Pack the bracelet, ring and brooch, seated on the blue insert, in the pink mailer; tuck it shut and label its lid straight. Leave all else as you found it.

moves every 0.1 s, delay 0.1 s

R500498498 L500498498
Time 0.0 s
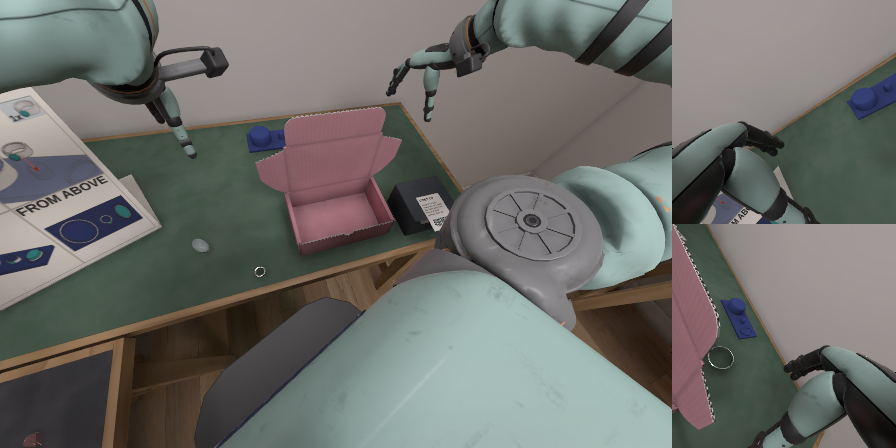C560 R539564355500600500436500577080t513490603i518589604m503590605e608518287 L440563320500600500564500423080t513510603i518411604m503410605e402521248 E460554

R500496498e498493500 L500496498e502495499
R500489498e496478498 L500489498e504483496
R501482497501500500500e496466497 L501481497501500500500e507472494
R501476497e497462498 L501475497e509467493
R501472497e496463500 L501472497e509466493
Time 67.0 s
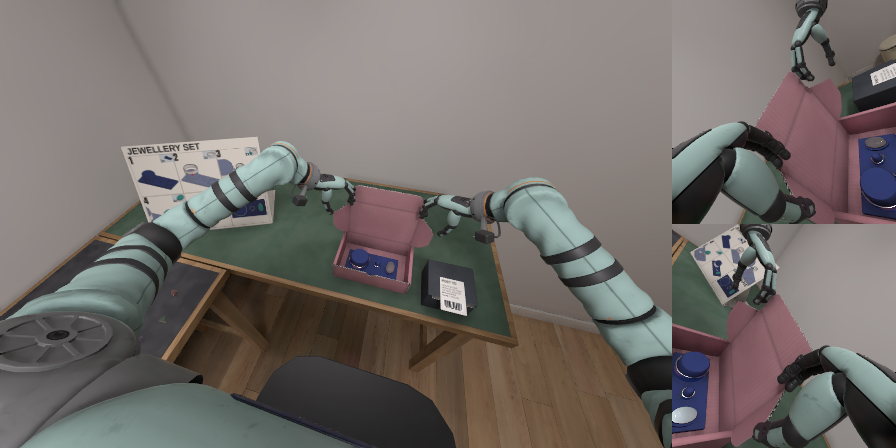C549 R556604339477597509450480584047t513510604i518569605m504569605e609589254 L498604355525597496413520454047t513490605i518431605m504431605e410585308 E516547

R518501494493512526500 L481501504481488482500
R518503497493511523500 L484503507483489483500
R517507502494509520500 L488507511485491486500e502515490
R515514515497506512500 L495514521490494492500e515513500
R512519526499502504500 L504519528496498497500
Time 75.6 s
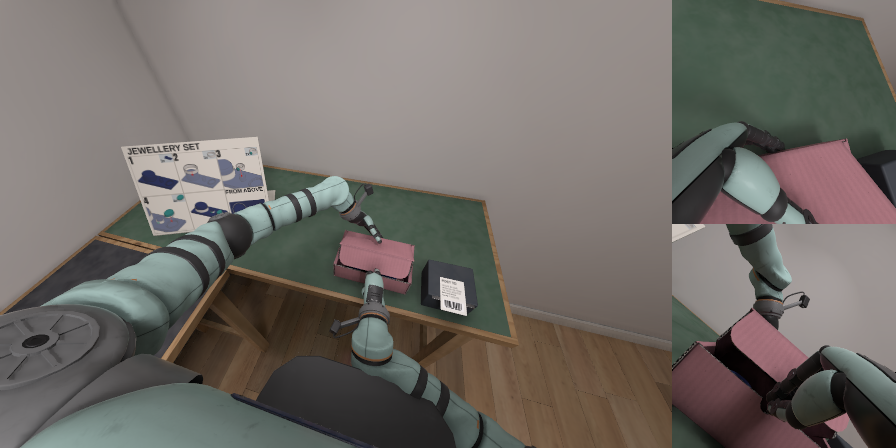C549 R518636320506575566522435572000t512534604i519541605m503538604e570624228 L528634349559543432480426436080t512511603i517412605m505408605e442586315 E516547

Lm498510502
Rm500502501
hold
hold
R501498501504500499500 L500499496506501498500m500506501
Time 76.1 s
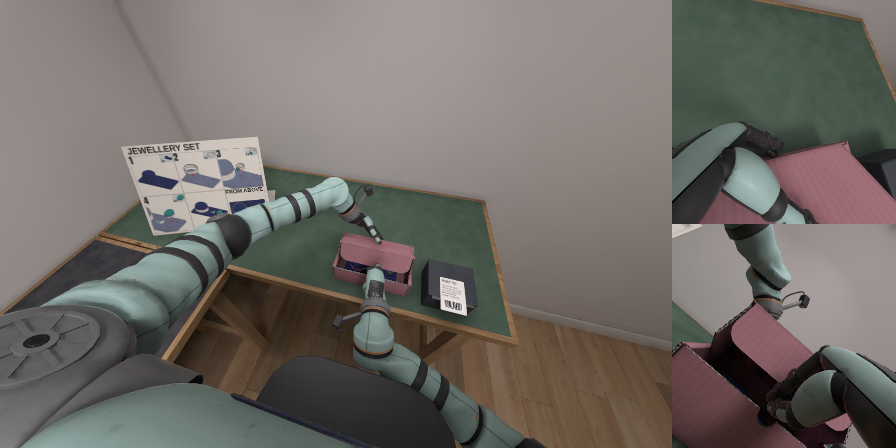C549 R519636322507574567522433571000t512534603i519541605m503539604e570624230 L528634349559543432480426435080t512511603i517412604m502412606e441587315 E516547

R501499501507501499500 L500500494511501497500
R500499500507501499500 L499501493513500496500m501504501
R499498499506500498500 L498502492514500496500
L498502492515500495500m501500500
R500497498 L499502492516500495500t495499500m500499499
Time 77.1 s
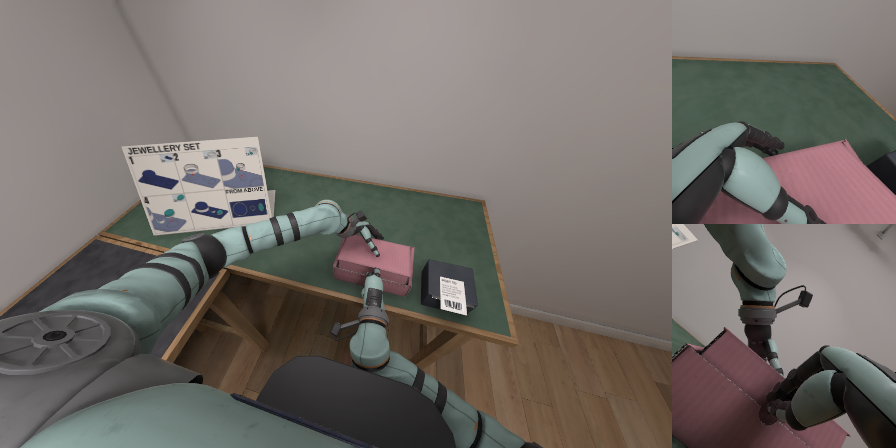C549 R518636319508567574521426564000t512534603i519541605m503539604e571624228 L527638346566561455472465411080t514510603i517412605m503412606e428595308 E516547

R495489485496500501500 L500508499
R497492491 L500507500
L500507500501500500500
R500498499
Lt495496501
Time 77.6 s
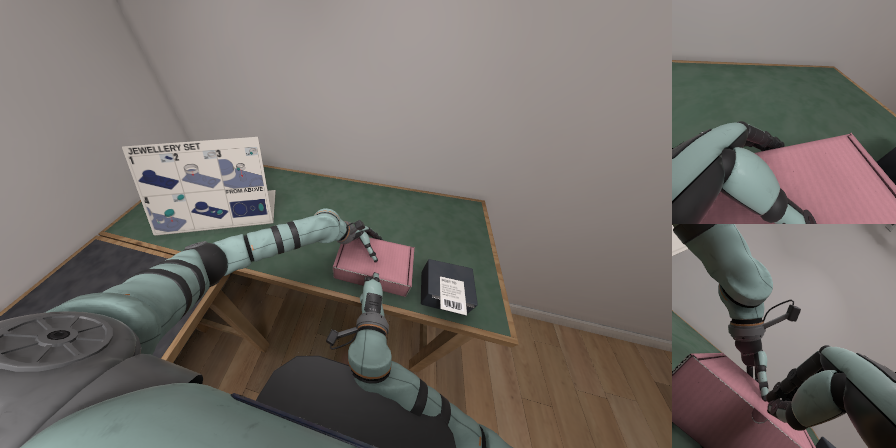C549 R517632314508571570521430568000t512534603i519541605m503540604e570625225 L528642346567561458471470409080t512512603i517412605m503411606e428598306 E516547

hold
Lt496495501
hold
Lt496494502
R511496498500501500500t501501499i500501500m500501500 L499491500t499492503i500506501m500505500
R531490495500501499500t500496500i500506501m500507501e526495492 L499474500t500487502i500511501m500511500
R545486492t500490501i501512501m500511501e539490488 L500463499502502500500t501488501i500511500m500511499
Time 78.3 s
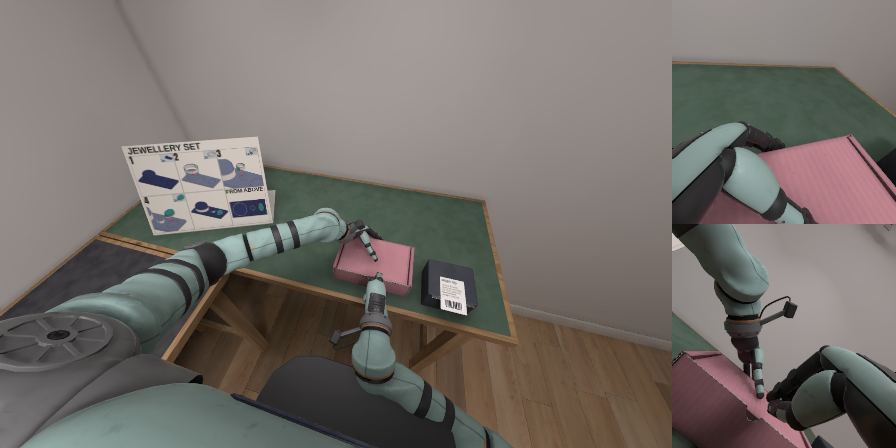C549 R520631313508571570522430568000t512534603i519541605m503541604e571625224 L527640346567561459471470409079t511507604i517416606m503414606e428598306 E516547

R549485491501501498500t500489501i500514501m500512501e540488486 L499463499504504501500t501489500m500511500
R549485490501502498500i500512500m500509500e539485485 L494472500507509502500t501490500i500507499m500512500
R548485491501502498500i499506499e538482484 L489484501512516503500t500489500i500511500m500512500
R547485492501502498500t501499500e537479483 L485493502516520503500t500489500i500512500m500512500
R547485492501502498500e536476483 L483496502518521504500t500490500i500512500m500512500
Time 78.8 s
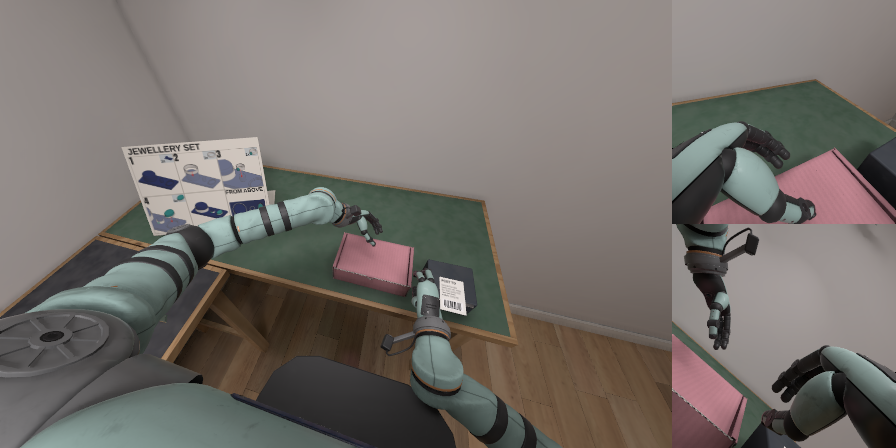C549 R547624309512570570521429567020t512522604i518555606m503555605e592617216 L523626347557570457456483412044t512489605i517432605m503433605e422590311 E516547

R548485492501502498500e536473482 L483496503518522504500t500490500i500505500m500505500
R548485491501502498500t500501500e534469481 L484496502517522504500t500497500i500505500m500505500
R544488488501502498500e530468479 L484496501517522504500t500496500i500504500
R538492485501501498500 L483496501518522505500t501496499i500504499m500503499
R525501476501501498500 L483497501518522505500t501486496i500509498m500506498
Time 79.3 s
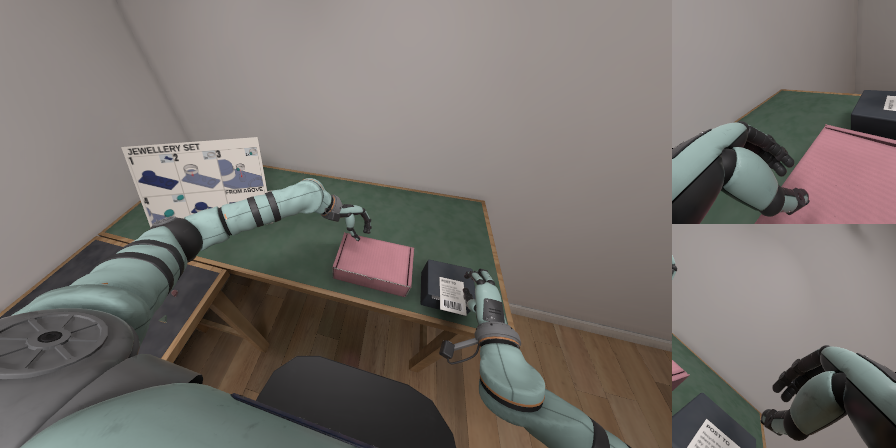C549 R572617304515569571520428566019t513523604i518555605m503555605e612601205 L513626349534587465424504435024t512480605i517443605m503443606e418585311 E516547

R509513464501502498500 L483497502518522504500t500499500i501500500m500501500
R496520457e494494466 L482497501518522504500m500499501
R489519456500501499500e492496470 L482497500518522505500
R479514469500501498500e485508480 L483497501518522505500
R466506489501501498500e475527496 L483497502517522504500
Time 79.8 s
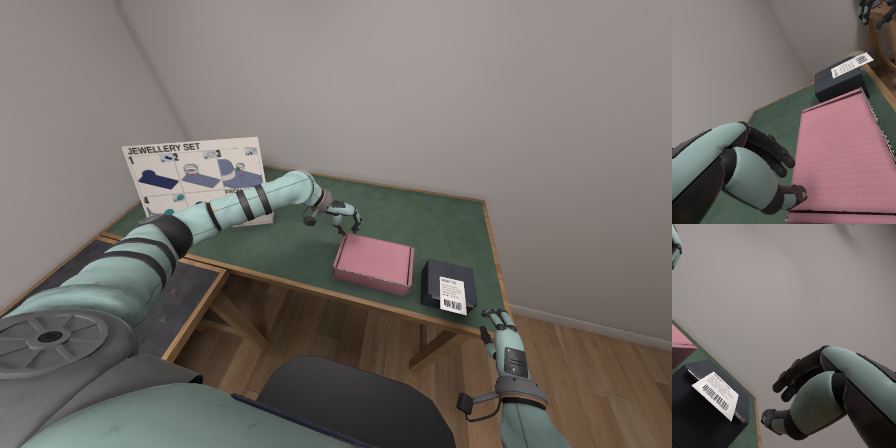C549 R574624284518568571519427565019t513523604i518555605m503555605e614593188 L504625351516598488404512475020t513477605i518444605m503444605e414583312 E516547

R467501501501501499500e476529505 L487498501513517503500
R482499502 L493499500506508502500
hold
hold
hold
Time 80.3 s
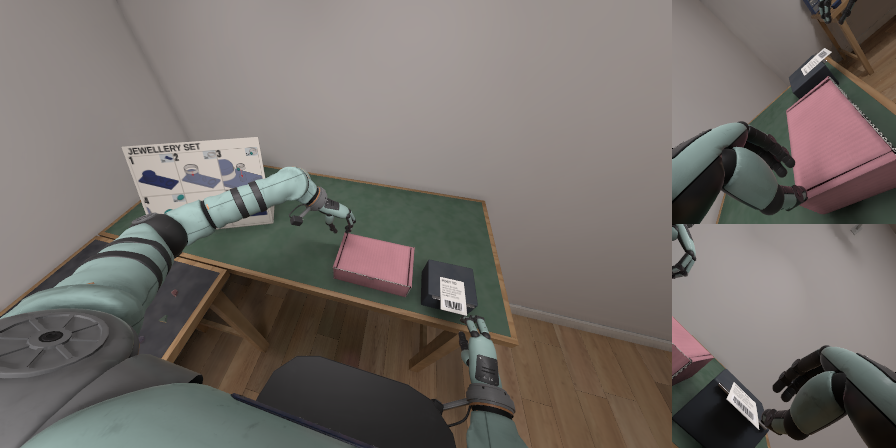C549 R564626284520567571519426564019t513523604i518555605m503555605e605602187 L499625352511599500401511497021t512477605i518444605m503444606e412582311 E516547

hold
hold
L499499499
R500499499
hold
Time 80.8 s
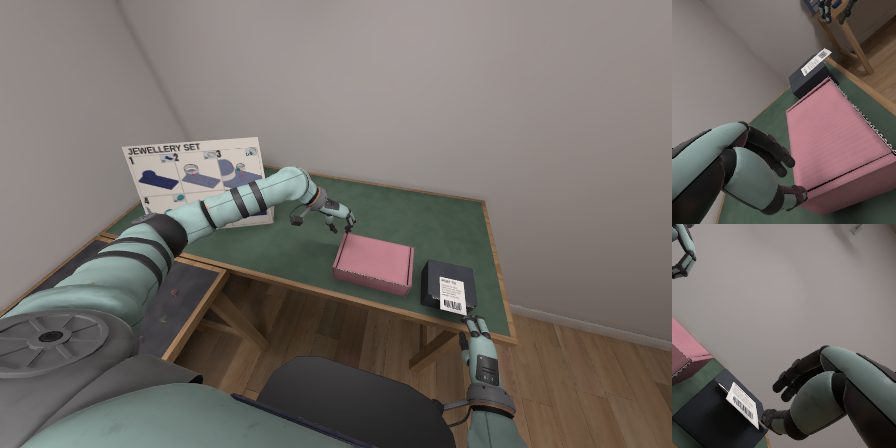C549 R564626284520567572519426564019t513523604i518555605m503555605e606602187 L499625351511599500401511497021t512477605i518444605m503444606e412582311 E516547

hold
R502509508506500498500
R504520517511500496500
R504523520513500495500
R504521520512500496500
R504514518507500498500
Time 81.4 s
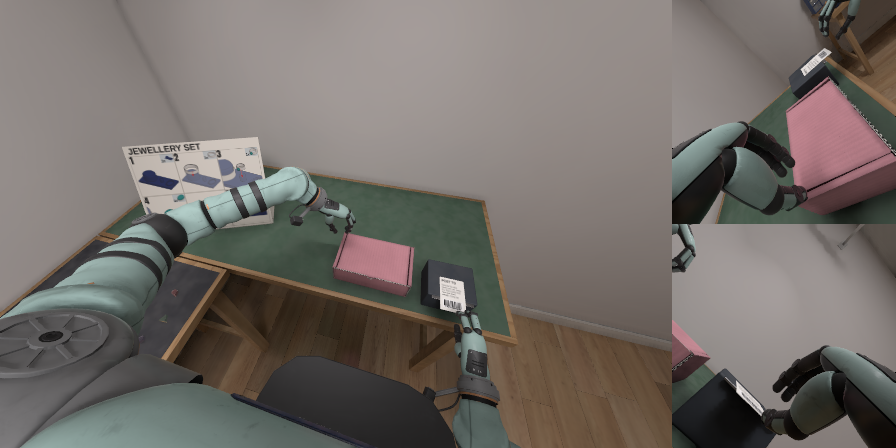C549 R566633290523555580515417553019t513523604i518555605m503555605e602607192 L499625352511599500401511497021t512477605i518444605m503444606e412582311 E516547

R504506515e500505515 L499498498
R503501508
hold
hold
hold
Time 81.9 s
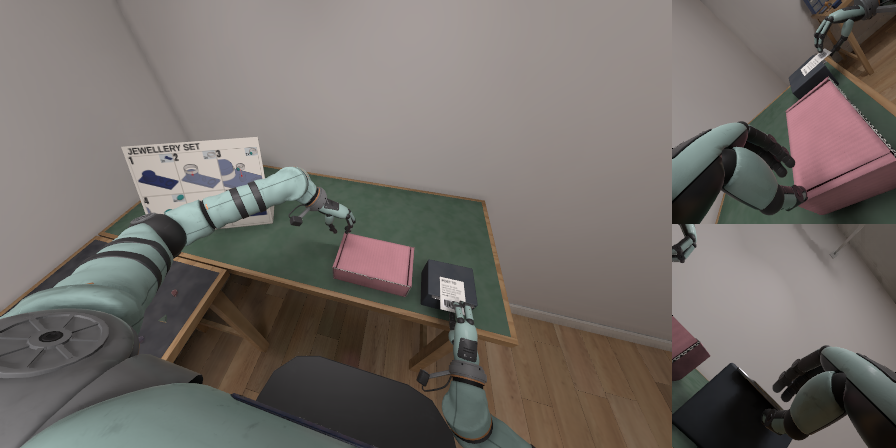C549 R567637297524550583514413548019t513523604i518555605m503555605e601610197 L499625351511599500401511497021t512477605i518444605m503444606e412582311 E516547

R499499500t500504500i500495500m500495500
R500499501
Ri500495500m500495500
R500498500t500503500i500495500m500495500
Rt500503500i500495500m500495500
R500498500i500495500m500495500
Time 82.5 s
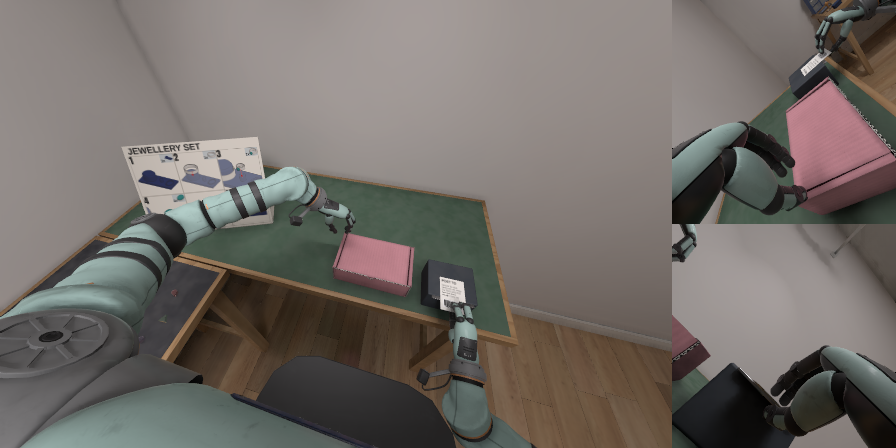C549 R567637297524550583514414548009t513527604i518550605m503549605e601610198 L499625351511599500401511497021t512477605i518444605m503444606e412582311 E516547

R500499500500499500500t500503501i500494500m500495500
Rt500503501m500496500
Rt500505500i500498499m500500499
Rt500507499i500499499
R500498500t500506498i499495498m501496498 L500498500500499500500
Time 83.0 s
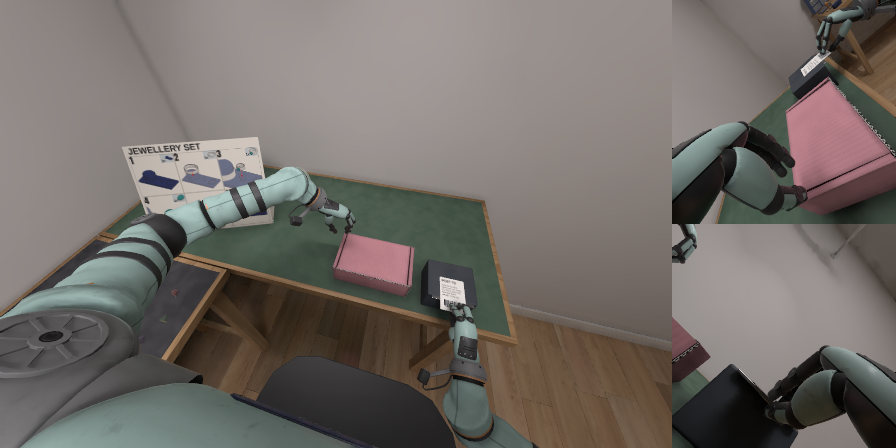C549 R567636298523550583513413548002t513530605i518544606m503545606e601610198 L499625351511599500401511497021t512477605i518444605m503444606e412582311 E516547

R500491501500501500500t501507497i499493498m501495499 L498497499500493501500
R501484502 L495496499500487501500
R501478503t501507498i500496499m500498500 L494496498500484501500
R501473503 L494496498499484502500
R501470503e508494504 L494496498499484502500
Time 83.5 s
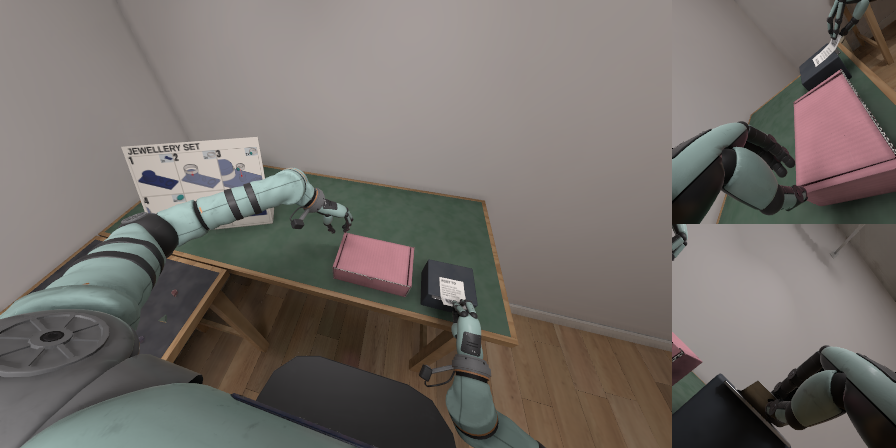C549 R568631299524550583514414549000t513532604i518541605m504542605e602609197 L497624351509600502402509480021t513477605i518444605m503444606e408580309 E516547

R500468504e508495506 L494495499499484502500
R495471507e502500508 L495496499499484502500
R487476511e495508514 L495496499499484502500
R473486518e482519525 L494496498499484502500
R461495525e470527534 L494496498499484502500
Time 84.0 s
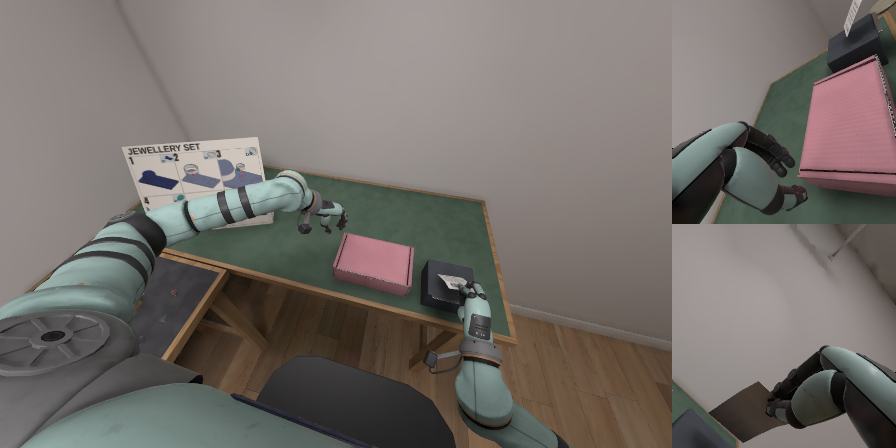C549 R565616303524551583514414549000t513532604i518541605m504543606e604608202 L494622351505600501413505451021t513477605i518444605m503444606e405578309 E516547

R455499529e463526538 L494496499499484502500
R454500529500500500500e460522539 L494496499500484502500
R454499529e459517538 L494496498500484502500
R454500528e459512537 L495496498499485501500
R455501528e460507535 L498497498499491501500
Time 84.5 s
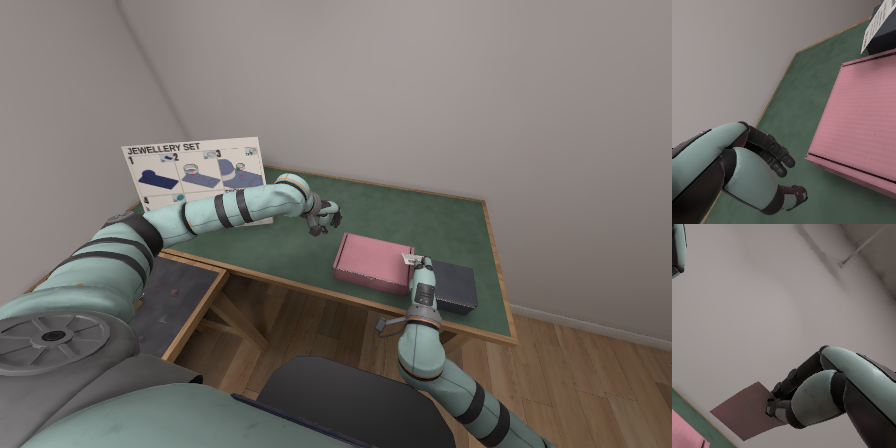C549 R542615318525550583514413548000t513532604i518541605m504543606e584621221 L491621350501600501432501427021t513477605i518444605m503444606e405579308 E516547

R458502527e462503532
R470507522e472500524 L500499499
R484514515500500501500e484499515
R494518509
R500519503
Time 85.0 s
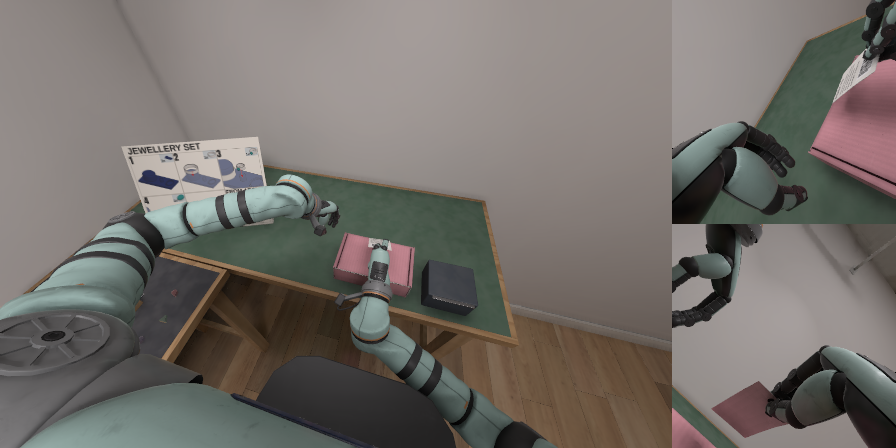C549 R524619331525550583514413548000t513532604i518541605m504543606e567623236 L490621350500600500438500422021t513477605i518444605m503444606e406579308 E516547

R500517496
R498514490
R498513489
R498513490
R499507494
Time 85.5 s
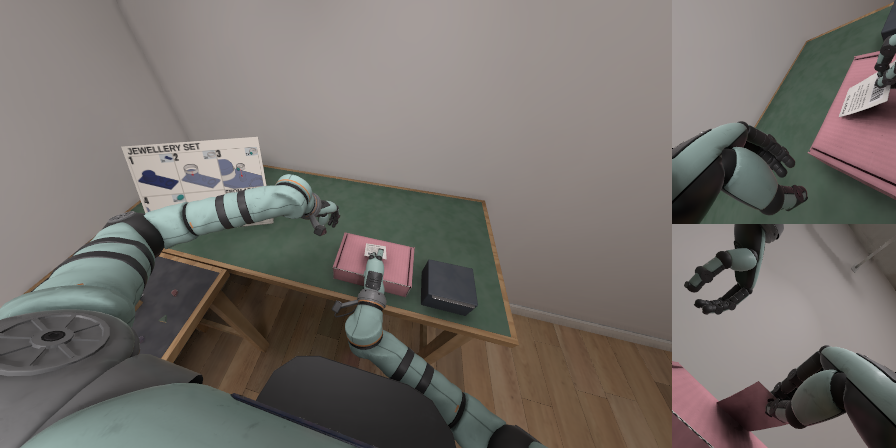C549 R522629330525550583515413548000t513532604i518541605m504543606e565624234 L490621350500600500438500422021t513477605i518444605m503444606e405579308 E516547

hold
L501498499
R501499499
hold
hold
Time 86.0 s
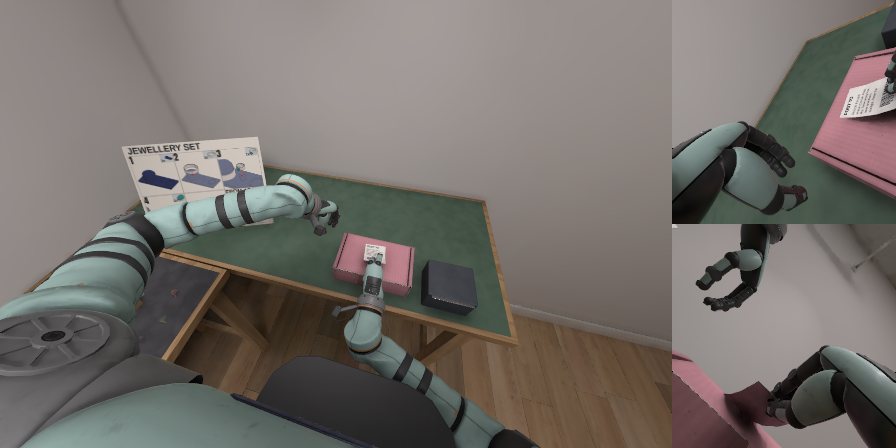C549 R522631329525550583515414548000t513532604i518541605m504543606e565624233 L490621350500600500438500422021t513477605i518444605m503444606e405579308 E516547

hold
L501499498
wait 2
L501498499
hold
R500499498500502500500 L510501497500506500500
R497500498501505499500 L526506494501518499500
R496502498501505499500 L536510492501526499500
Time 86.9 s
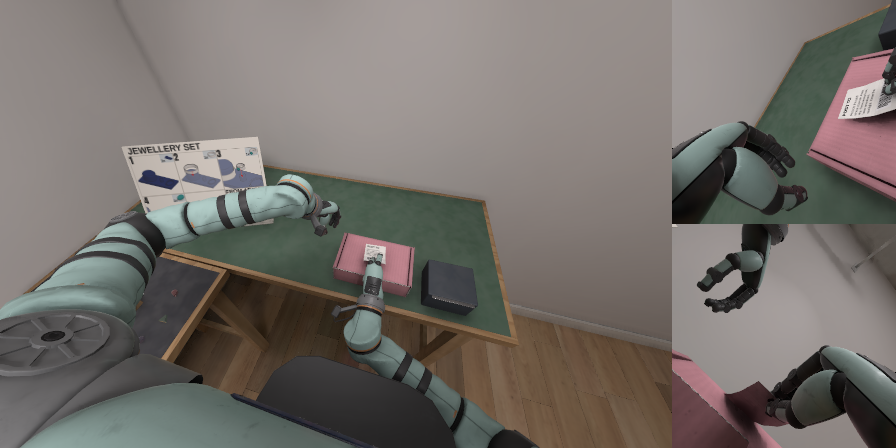C549 R522631329526550583515414548000t513532604i518541605m504543606e564624232 L492621350500600500435500424021t513477605i518444605m503444606e407579309 E516547

R498504498500503500500 L539511492500528499500
R499505497 L540510492500528499500
R500506496 L540510491501529499500
R500504497 L539510491501528498500
L536511492501525498500
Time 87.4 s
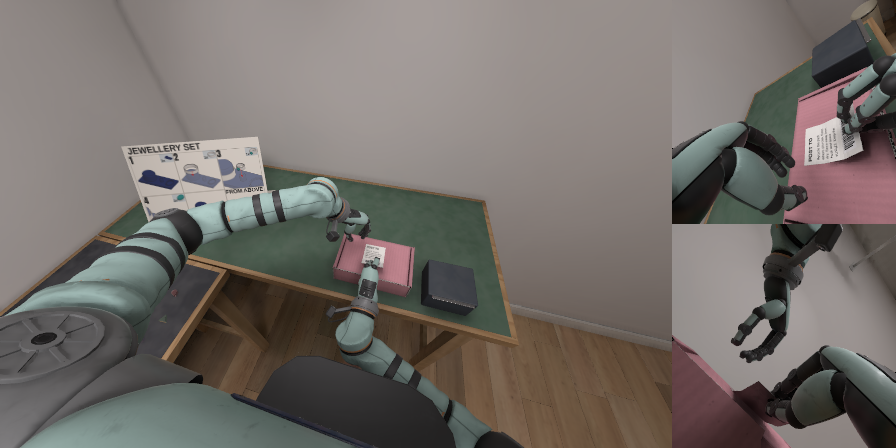C549 R521634328530550581517413547000t513532604i518541605m504543606e560625232 L513628346501600500406501467021t513478605i518444605m503444606e422582314 E516547

L528512493500518500500
L517514495500509502500
L509514497501502502500
L503511498
L500507498
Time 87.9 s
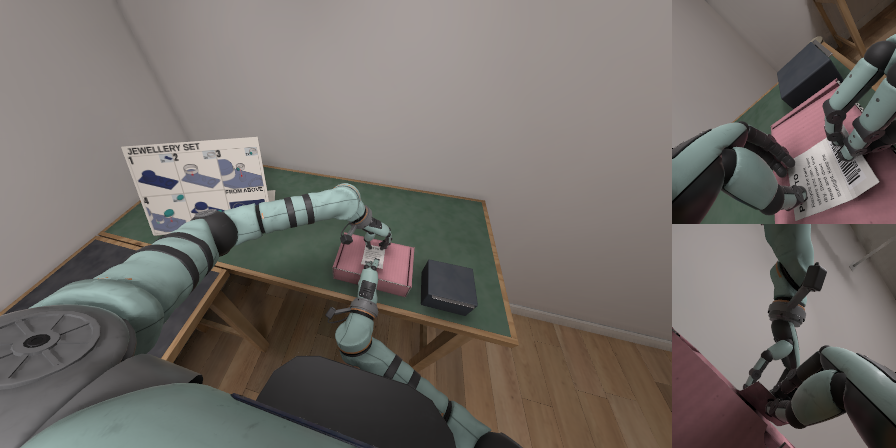C549 R520635327530550581517413547000t513532604i518541605m504543606e559625231 L525636344500600500400500494021t513477605i518444605m503444606e435585315 E516547

hold
Lm500499500
hold
Li499500500
hold
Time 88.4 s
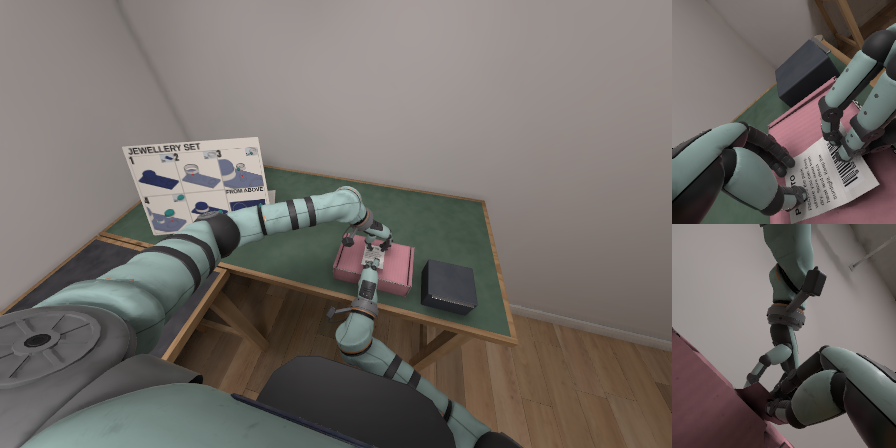C549 R521635328530550581517413547000t513532605i518541605m504543606e560625232 L526637344500600501400500493021t512478605i518444605m503444605e436586316 E516547

Rt501504499i500498500 L499504499t501500500
R501497499t500502500i500499500m500499500 L499505499m500499501
R501496499t500499500i500501500m500501500 L499506500
R500496500t500499500m500502500
R500496500t500498500i500502501m500503500 Li500500501m500498501
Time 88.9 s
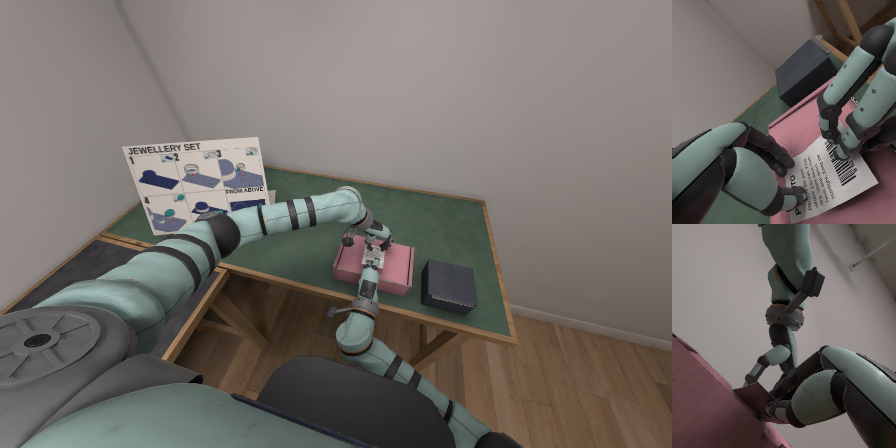C549 R521634328530550581517413547000t513532605i518542605m504543606e560625232 L526637344501600501400501493021t512478604i517444605m503444605e436586316 E516547

R500496500t500497500i500503501m500503500
R500496500499500501500t500494499i500507500m500507500 Lt501499500
R501496500493500503500t500490499i500513501m500509500
R501497500486500505500t500491499i500511500 Lm500498501
R500497500483500507500t500493499i499505499e496501498 L498506499500500501500
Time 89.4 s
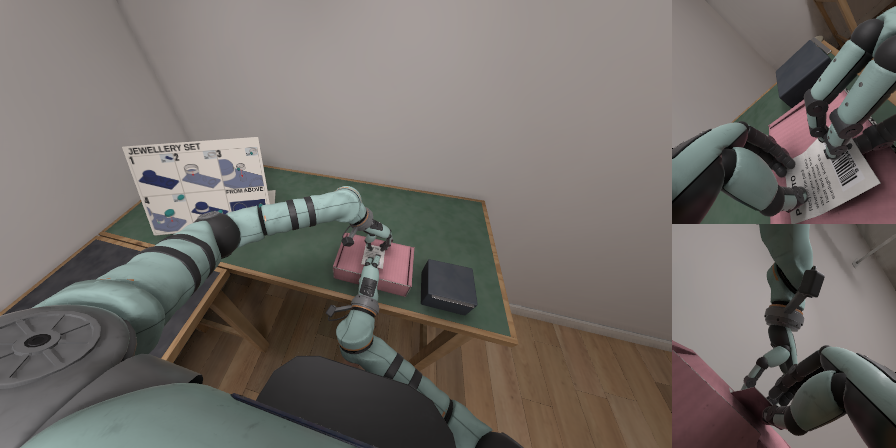C549 R521633328529554579519416551013t513524605i518549606m504551606e560625232 L526637344501600500400501493021t513478604i518445605m503444605e436586316 E516547

R500497499483500507500 Lt501498500
R499497496485500506500 Li500498500
R498497493487500505500t499499500 Lm500497501
R498498492489500504500t500504500 L499506499
R498499491492500503500t500506501
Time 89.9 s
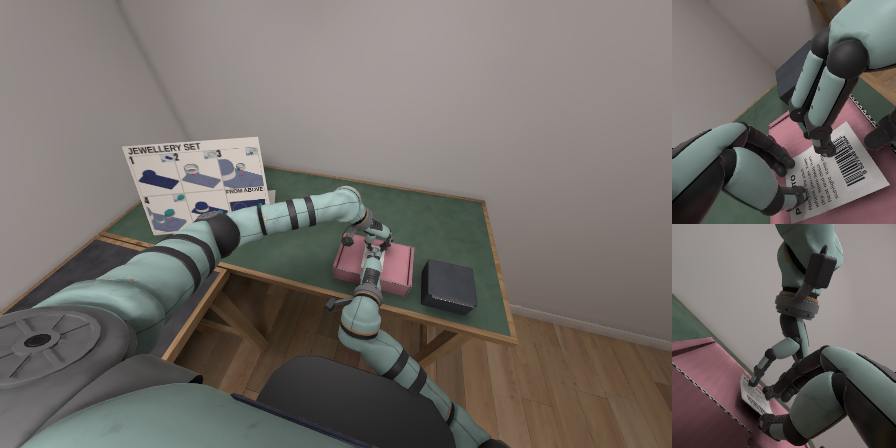C549 R521633327522577560527436572024t513518604i517554605m504555606e556625230 L526637344501600501400501494021t513478604i518444605m503443605e436586316 E516547

R499499494496500501500m500500499
R500499497 Lm500498502
hold
hold
Lm500498502
